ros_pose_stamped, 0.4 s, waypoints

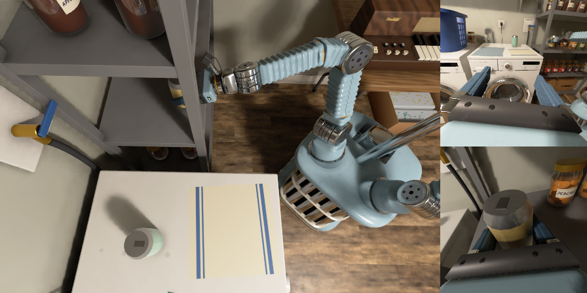R 492 -632 80, 67 -67 -32, -71 -70 0, 68. L 352 299 109, 61 -79 -7, -79 -59 -13, 94. Camera 689 -244 645, -27 -26 -93, -72 69 1
right_pose: {position: {x: 0.4917, y: -0.6320, z: 0.0800}, orientation: {x: 0.750, y: -0.312, z: 0.538, w: 0.225}}
right_gripper: {position: 0.0680}
left_pose: {position: {x: 0.3520, y: 0.2994, z: 0.1089}, orientation: {x: 0.633, y: -0.366, z: 0.630, w: 0.262}}
left_gripper: {position: 0.0940}

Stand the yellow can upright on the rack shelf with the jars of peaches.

right_pose: {position: {x: 0.5129, y: -0.6508, z: 0.0773}, orientation: {x: 0.748, y: -0.311, z: 0.541, w: 0.225}}
right_gripper: {position: 0.0660}
left_pose: {position: {x: 0.3512, y: 0.3004, z: 0.1090}, orientation: {x: 0.632, y: -0.367, z: 0.630, w: 0.262}}
